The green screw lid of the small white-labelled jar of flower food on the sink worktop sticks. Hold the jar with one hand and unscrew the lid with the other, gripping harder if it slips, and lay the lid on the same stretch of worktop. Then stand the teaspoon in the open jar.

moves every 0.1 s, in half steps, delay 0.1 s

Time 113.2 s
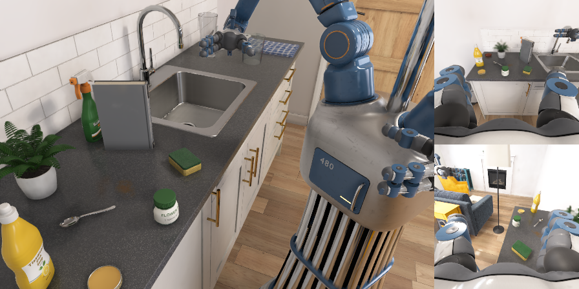C535 R510581492483507402402500517114t500428616i515570617m485570617e556511528 L575580360408507540539493592115t500572616i515429617m485429617e650506358

hold
R500504500 L500504500
R500514500e500516500 L500514500e500514500
R500528500e501530498 L500528500e501530503
R502540501e500540500 L500540500e500540500
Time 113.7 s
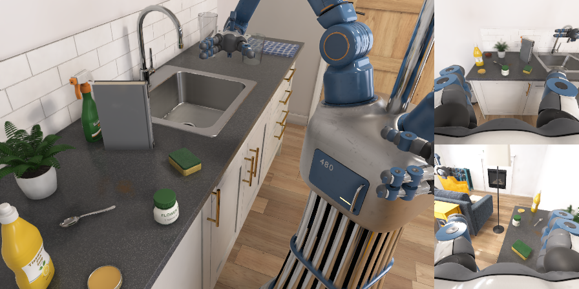C535 R510584492483507402402500517114t500428616i515570617m485570617e556513528 L575583360408507540539493592115t500572616i515429617m485429617e650507357

R502550501e496546505 L502550501e499546491
R500546500e497544503 L502546501e498544493
R500538500e500538500 L500538500e500540500
R500536500e501538498 L500536500e499538502
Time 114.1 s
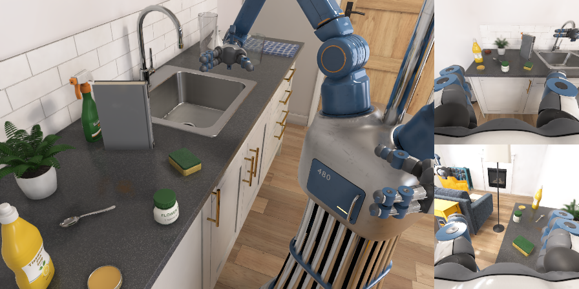C535 R510594492483507402402500517114t500428616i515570617m485570617e555523529 L575593360408507540539493592115t500572616i515429617m485429617e649517356

R500540500e500540500 L500540500e498540499
R500540500e500540500 L500540500e500540500
R500540500e500540500 L500540500e502540501
R500538500e501538498 L500538500e501538503
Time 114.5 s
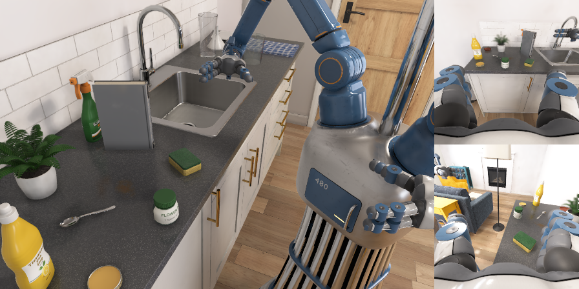C535 R510603492483507402402500517114t500428616i515570617m485570617e555532529 L575602360408507540539493592115t500572616i515429617m485429617e649526356

R502538501e501538498 L502538501e499538502
R501536503e503538499 L502536501e501536504
R500526500e506532496 L500526500e502532511
R500512500e506518496 L500512500e503518509
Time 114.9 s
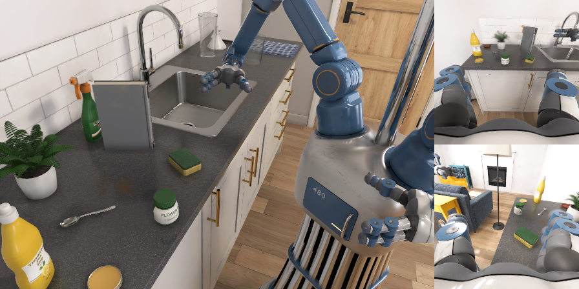C535 R510611492483507402402500517114t500428616i515570617m485570617e555540528 L575611360408507540539493592115t500572616i515429617m485429617e649535356

hold
hold
hold
hold
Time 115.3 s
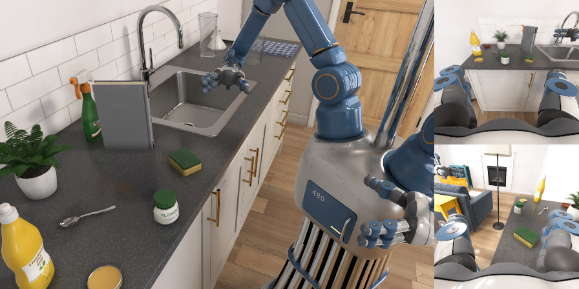C535 R510612492483507402402500517114t500428616i515570617m485570617e556542528 L575611360408507540539493592115t500572616i515429617m485429617e650537358

R491500476501502496500i500499500m500499500 L477510507t500499500i500501500m500501500
R484498448505502491500t500506500i500493500m500493500 L451520513t500494500i500507500m500507500
R475498424510504484500t500512500i500488500m500488500 L430528519498502499500t500488500i500512500m500512500
R469498411511508479500t500511500i500489500m500489500 L419534521497502497500t500493502i500502501m500502501
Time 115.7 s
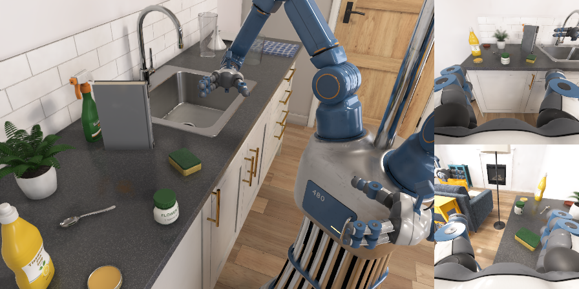C535 R507612485482510402402504519112t500431617i515566618m485566618e556541526 L568614362409507540539493592112t500568616i515434618m485434618e647539355

R467498404513510473500t500510499i500490499m500490499 L413536526497502497500t500491503i500506502m500506502
R467500402515514469500t500510499i500490499m500490499 L410536529497504497500t500499499i500503499m500503499
R466500402516518465500t500501500i500499500m500499500 L406538527497504497500i500502499m500502499
R466500402518520460500t500509500i500493500m500493500 L406538527497504497500t500501498i500501499m500501499
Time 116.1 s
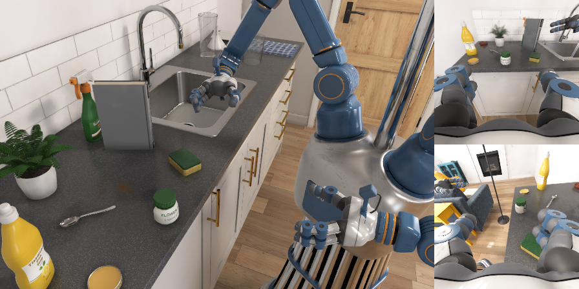C535 R500612463477525406407523528086t500444616i515553617m485553617e557536517 L548622368410510543542494590098t500561618i515440619m485440619e635547347

R466502402521526456500t500504500i500496500m500496500 L408538530495504496500t500500499i500499499m500499499
R465504404522530455500 L412538529495504496500t500492502i500507501m500507501
R469506411522534455500t500505500i500496500m500496500 L419534528495504496500t500499500i500500499m500500499
R472508421521536456500t500512500i500490500m500490500 L427532524495504496500t500497500i500502500m500502500
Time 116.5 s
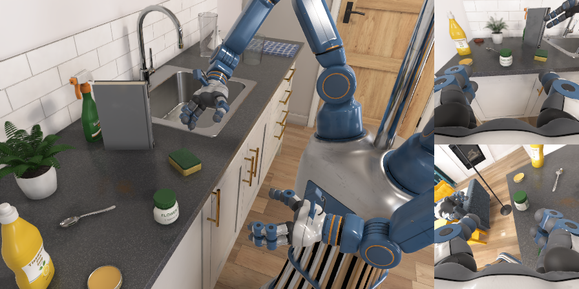C535 R492613441472547416427546550078t500449616i515550617m485550617e557532510 L528631374412513546546496589094t500558617i515442618m485442618e619558343

R474508432519536462500t500500499i500501500m500501500 L435528523495504496500t500502499i500499499m500499499
R478506446517532470500t500497500i500502500m500502500 L447524520497504497500t500498500i500502500m500502500
R482504458513530473500e487494451 L454520516496504499500t500502499i500500499m500500499
R484506461511530474500t500497500e491490440 L457520515496502499500i500499500m500499500
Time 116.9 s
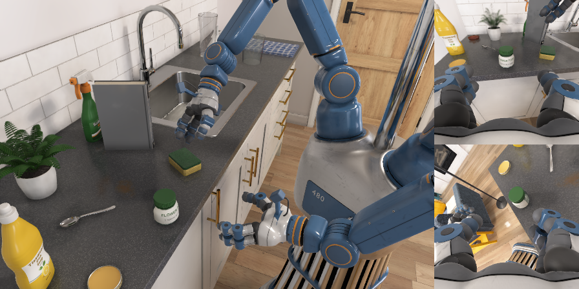C535 R487615427468566432456553572074t500451616i515548618m485548618e554532503 L514637379414517548549497587093t500558617i515443618m485443618e607565343

R484506459512532477500 L456520517497502497500
R486510459514534477500i500501500m500501500 L454522518497504497500i500499500m500499500
R486512461513534479500 L454522518496504499500
R485512463511536479500 L454524518497502497500
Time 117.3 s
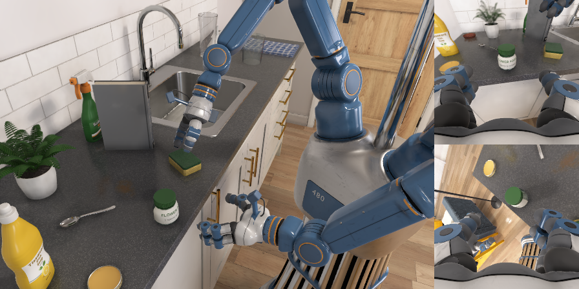C535 R483617419467578447485551585077t500449616i515549618m485549618e552530487 L504642383416519550551499586096t500560616i515442617m485442617e599571345

R484518461515544475500 L447528524497504497500
R480526459519554475500 L437534531497504497500
R481528464519552481500 L442532529
R485526476515540488500 L456526523498500499500
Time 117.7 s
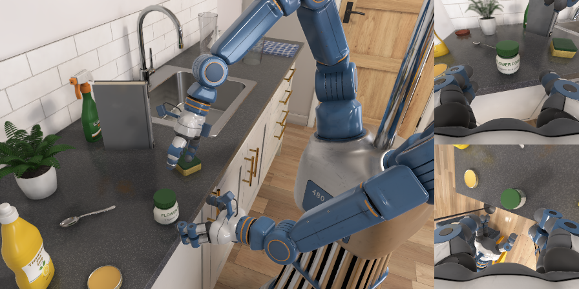C535 R479621410467589469524539589077t500449616i515549618m485549618e554531462 L491649389418522552554500584096t500560616i515442617m485442617e589579350

R493516489506524494500 L475512517
L493502508
hold
hold
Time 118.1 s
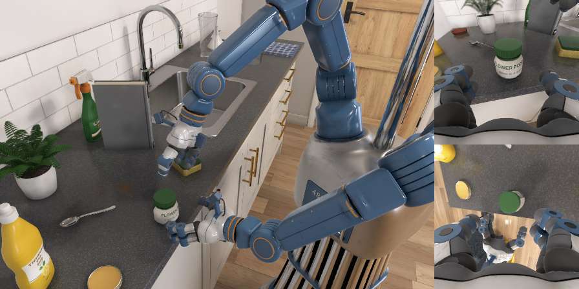C535 R477624408467592479539534586077t500449616i515549618m485549618e556536448 L486651391418523552554500584096t500560616i515442617m485442617e584583353

L501500498
L500500500
R498504499501500498500 L499500502
R491514495504500493500 L494504506501500503500
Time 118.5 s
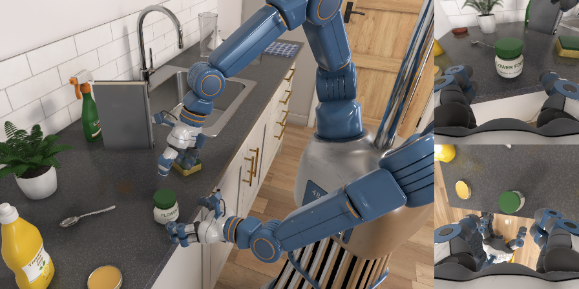C535 R477624407467592479539534586077t500449616i515549618m485549618e556536448 L486652391418523552554500584096t500560616i515442617m485442617e584583353

R482522490508500488500t500501500i500499500m500499500 L485512512503500503500t500499500
R477528486512500483500t500504500i500497500m500497500 L477518520503500505500t500496501i500503501m500503501
R479532489514500477500t500503500 L471518522504500508500t500496500i500503500m500503500
R482534490518500472500t500504500i500497500m500497500 L470518526506500508500t500495500i500505500m500505500
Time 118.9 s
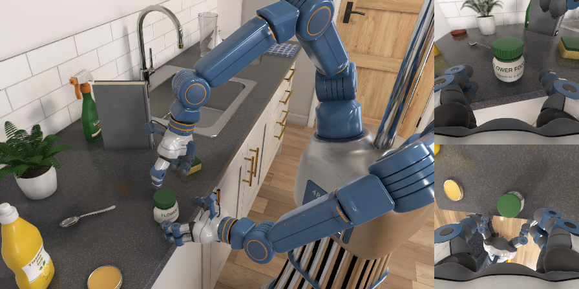C535 R473630405477596486542523588074t500451616i515548618m485548618e550543443 L482654394417519553554500584093t500558616i515443618m485443618e581588354

R486534491518500472500t500501500i500499500m500499500 L468514525506500508500t500496500
R492536493515500475500t500501500i500499500m500499500 L470510521504500506500t500495500i500504500m500504500
R495536496513500481500t500506500i500495500m500495500 L475508517503500503500i500505500m500505500
R498536499508500490500t500502500i500498500m500498500 L482504515501500503500i500502500m500502500
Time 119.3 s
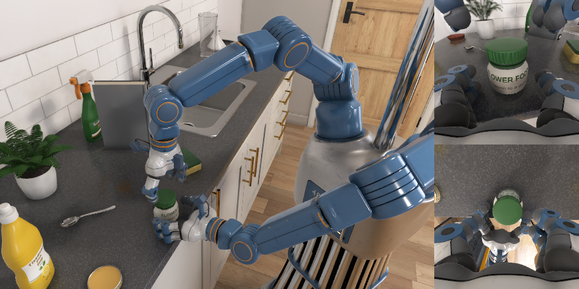C535 R470638403497600498545503589071t500453616i515546618m485546618e540558436 L475658399416513553554500584083t500553616i515447618m485447618e576597359

R500534500t500505500i500496500m500496500 L487502513t500499500
R500528500t500499500i500500499m500500499 L489500509t500498500i500502500m500502500
R499520502i500500499m500500499 L489500507t500492500i500506500m500506500
R500510500i500501500m500501500 Lt500499500i500500499m500500499
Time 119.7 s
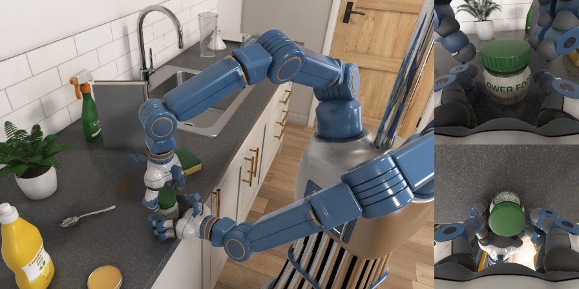C535 R470645403500600500545500589064t500456616i515543617m485543617e536566434 L472658402416512554554500584079t500551616i515450618m485450618e574600362

Li500501500m500501500
Rt500501500i500499501m500499501 L502500501t500499500i500501500m500501500
R502498501t500505500i500495500m500495500 Lt500495500i500505500m500505500
Lt500495500i500505500m500505500
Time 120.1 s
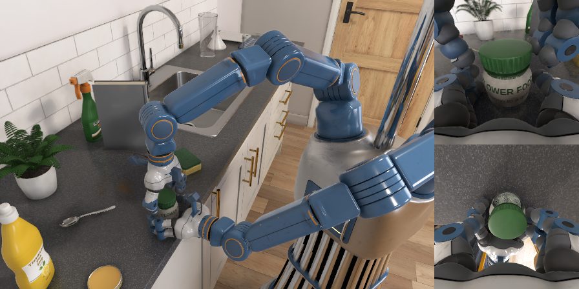C535 R470646403500600500545500589066t500455616i515544617m485544617e536566434 L471658402416512553554500584074t500548616i515452617m485452617e573600362

Rt500505500i500495500m500495500 Lt500495500i500505500m500505500
Rt500505500i500495500m500495500 Lt500495500i500505500m500505500
Rt500505500i500495500m500495500 Lt500495500i500505500m500505500
Rt500505500i500495500m500495500 Lt500498500i500505500m500505500
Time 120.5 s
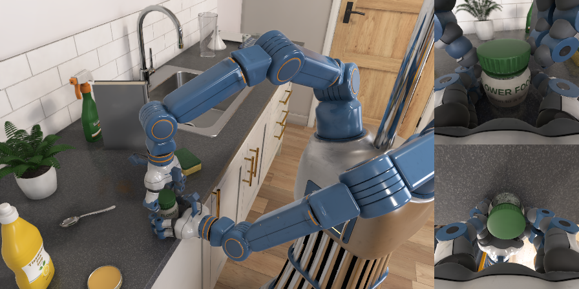C535 R470646403500600500545500589054t500461616i515538617m485538617e536566434 L471658402416512553554500584063t500543616i515457617m485457617e573600362

Rt500500499i500495500m500495500 Lt500501500i500505500m500499500
Rt500499500i500495500m500495500 Lt500494499m500504500
Ri499500500m500497500 Lt500485496i500509498m500510498
Rt500508498i500497499m500497499 Lt500478493i500515496m500516496
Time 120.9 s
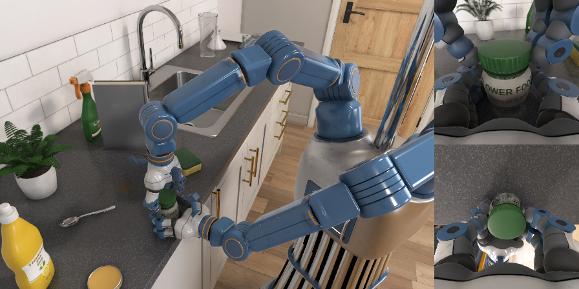C535 R470646403500600500545500589049t500461616i515534618m485533617e536566434 L471658402416512553554500584061t500542616i515460618m485458617e573600362

Rt500516495i500491497m500492497 Lt500479493i500516496m500517496
Rt500522492i500485495m501487495 Lt500479494i500517496m500518496
Rt500520492i500485495m501486495
Rt500520492i500484494m501485494
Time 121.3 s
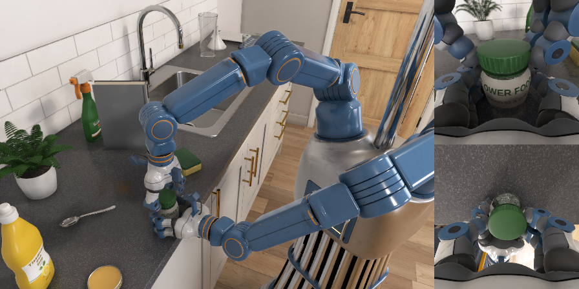C535 R470646403500600500545500590045t500465615i515533617m484533617e536566434 L471658402416512554554500584058t500540615i516460617m485459617e573600362

Rm501485495
hold
Ri499485495
R501498503501494498500
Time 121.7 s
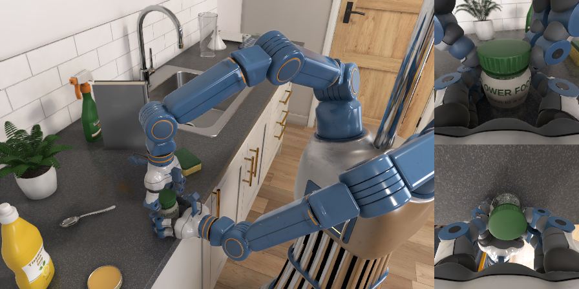C535 R470646403500600500545500590045t500465615i516533617m484533617e536566434 L471658402416512554554500584058t500540615i516460617m485459617e573600362

R501498503501484498500
R499498502500470500500
R499498502500458500500
R501498503500442500500
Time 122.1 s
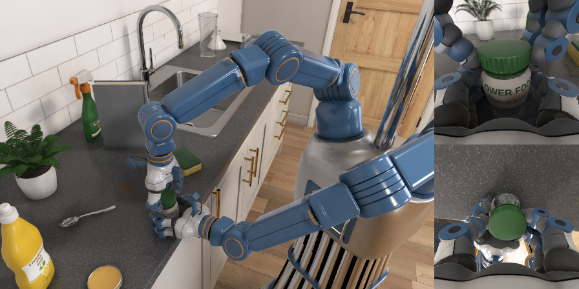C535 R470646403501600500529499596044t500465615i515533617m483532617e535566435 L471658402416512553554500584058t500541615i516461617m485459617e573600362

R501498503500426500500m503485495
R501498503500414500500
R501498503500404500500
R501498503500400500500
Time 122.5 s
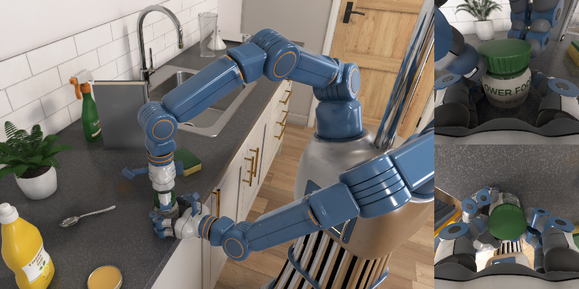C535 R470646403500600500471500596045t500465615i515533617m484533617e534566437 L471658402416512553554500584058t500541615i516461617m485460617e573600362

R499498502500400500500
R499498502500400500500
R499498502500400500500i498484494m503485494
R499498502500400500500
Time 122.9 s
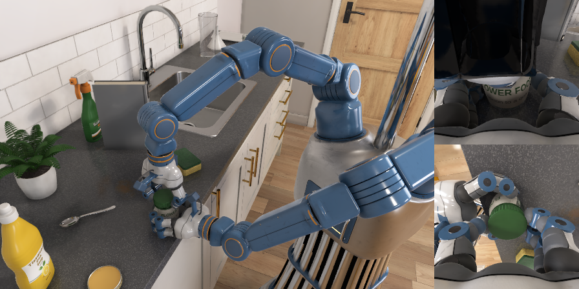C535 R470646403500600500413500549045t500465615i516533617m484533617e532565441 L471658402416512553554500584058t500541615i516461617m485460617e573600362

R499498502500400500500
R499498502500400500500
R499498502500400500500
R500498500500402500500
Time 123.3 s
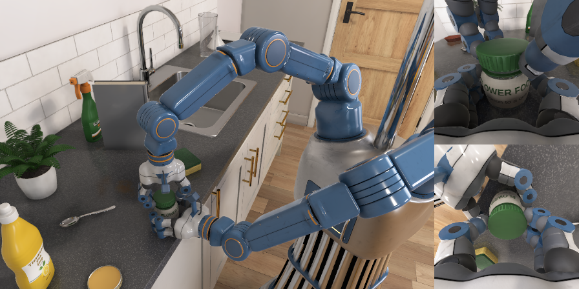C535 R470646403500600500403500474044t500465615i516533617m485533617e529565445 L471658402416512553554500584058t500540615i515460617m485459617e573600362

R500498500500402500500
R500498500500400500500
R502498501501400498500
R502498501501400498500i497485495
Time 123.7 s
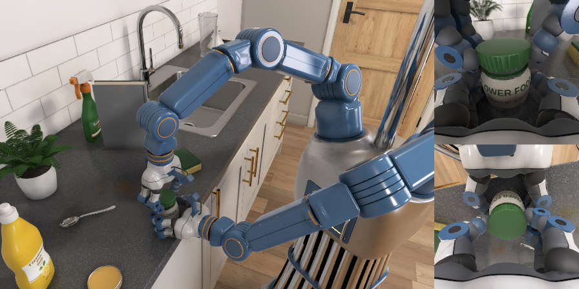C535 R470646403500600500449500414044t500465615i516533617m485533617e527565448 L471658402416512553554500584058t500540615i515460617m485459617e573600362

R500498500500402500500
R499498502500402500500
R501498503500400500500
R502498501500400500500
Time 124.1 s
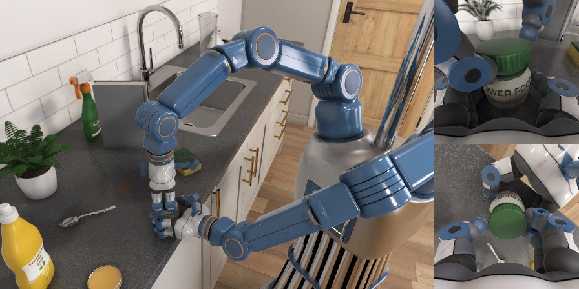C535 R470645403500600500522500403044t500465615i516533617m485533617e525567452 L471658402416512553554500584058t500540615i515460617m485459617e573600362

R500498500500400500500
R500498500500400500500
R502498501500402500500 Li499517496
R502496501502416501500
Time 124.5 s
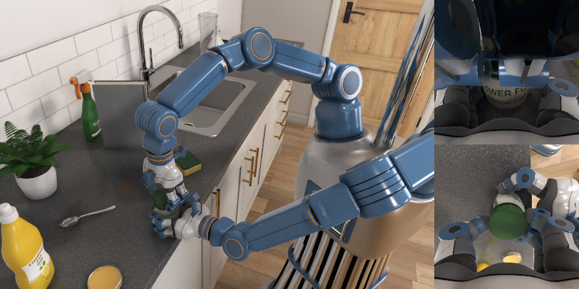C535 R470645403501600500584499446044t500465615i515533617m484533617e523569455 L471658402416512553554500584058t500540615i515460617m485459617e573600362

R502494501501434503500
R502494501500460500500
R502494501500484500500
R500496500
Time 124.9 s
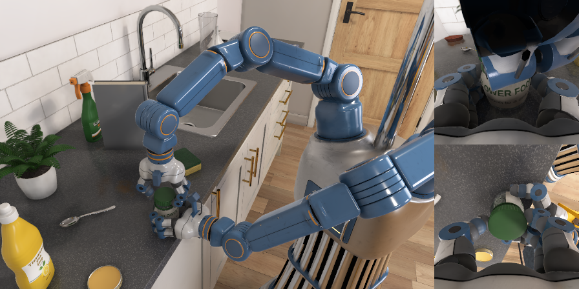C535 R470644403500600500599500485044t500465615i515533617m484533617e522569456 L471658402416512553554500584058t500540615i515460617m485459617e573600362

hold
Ri497484494m504484494
hold
R502498501 Lt500479493i500517496
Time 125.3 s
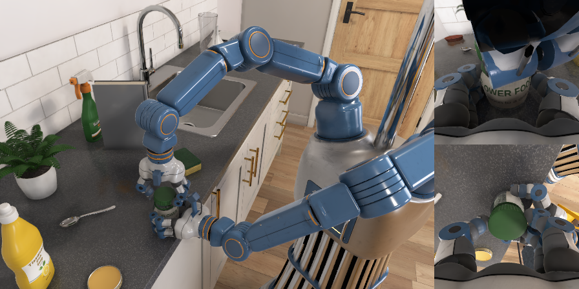C535 R470644403500600501599500485044t500465615i515533617m484533617e522569456 L471658402416512553554500584058t500540615i515460617m485459617e573600362

R499484504 Lt500483495i500513497m500514497
R496466511 Lt500496500i500502500m500503500
R489454528498508499500 Lt500509500i500491500m500492500
R477454549498520499500 Lt500512500i500489500m500490500
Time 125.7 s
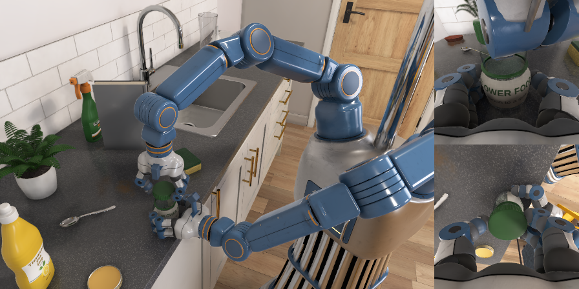C535 R469639405500600500599500484044t500466615i515533617m484533617e522567457 L471658402416512553554500584060t500541616i515459617m485458617e573600362

R467464565500532500500 Lt500513500i500489500m500490500
R462478574500544500500 Lt500507500i500494500m500494500
R461492578500548500500 L513494494
R460504580500548500500 L529490482
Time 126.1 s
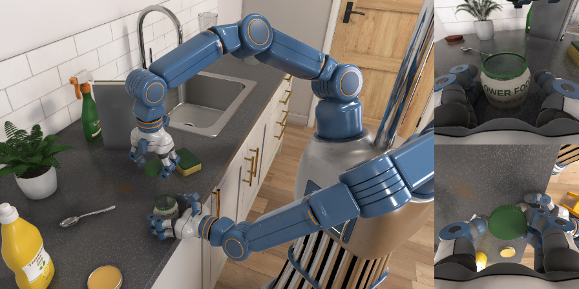C535 R461633419500600500591500458044t500466615i515533617m484533617e522563464 L472658402416512553554500584081t500553616i515449618m485449618e573600362

R461516578500548500500t500518493i495484494m505484494 L546478469
R462526574500548500500 L560466461
R466538569500544500500 L562460460498498493500
R468548563500540500500 L558458465496494482500
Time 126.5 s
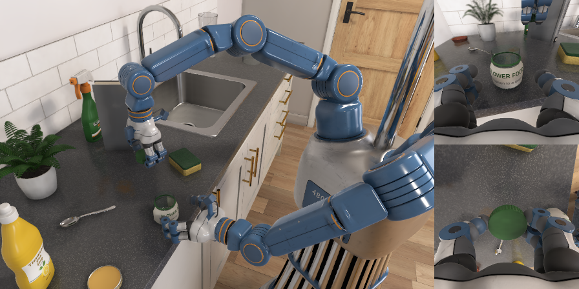C535 R453637436500600500569500428044t500466615i515533617m484532617e520565471 L483653394416513553553500585082t500553616i515449618m485449618e580593355

R473556556500532500500 L548460472494490473500
R478562545500520500500 L540466475491490470500
R485560533500510500500 L534470480492488468500
R492554518 L532470481492486468500
